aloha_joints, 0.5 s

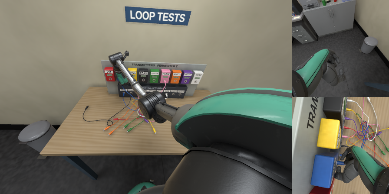R joints 60 13 -4 57 -2 -97 151, 682 -366 173, 73 3 -68, -60 -44 -67, 13, tips 19 27 107, 17 65 108, 6 44 74, -10 40 67, -22 39 59. L joints 75 99 -81 113 64 -52 91, 460 464 175, 26 -37 -89, -56 -81 18, 10, tips 17 -30 106, 18 -65 108, 6 -43 74, -10 -40 66, -22 -39 59. Torso joints 293. Base. Head -43 37. Camera 98 -59 558, 54 -54 -64, -68 -73 5
[1.304, 1.720, -1.414, 1.977, 1.120, -0.902, 1.595, 0.10, 0.017, -0.030, 0.106, 0.018, -0.065, 0.108, 0.006, -0.043, 0.074, -0.010, -0.040, 0.066, -0.022, -0.039, 0.059, 1.039, 0.223, -0.063, 0.992, -0.031, -1.700, 2.642, 0.13, 0.019, 0.027, 0.107, 0.017, 0.065, 0.108, 0.006, 0.044, 0.074, -0.010, 0.040, 0.067, -0.022, 0.039, 0.059, 0.293, 0.000, 0.000, 0.000, -0.746, 0.643]

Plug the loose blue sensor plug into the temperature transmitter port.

[1.305, 1.721, -1.412, 1.979, 1.122, -0.904, 1.594, 0.10, 0.017, -0.030, 0.106, 0.018, -0.064, 0.108, 0.006, -0.044, 0.074, -0.010, -0.040, 0.066, -0.021, -0.040, 0.059, 0.960, 0.265, -0.104, 1.121, 0.030, -1.693, 2.548, 0.10, 0.018, 0.029, 0.107, 0.017, 0.064, 0.108, 0.006, 0.044, 0.075, -0.010, 0.040, 0.066, -0.021, 0.040, 0.059, 0.292, 0.000, 0.000, 0.000, -0.744, 0.643]
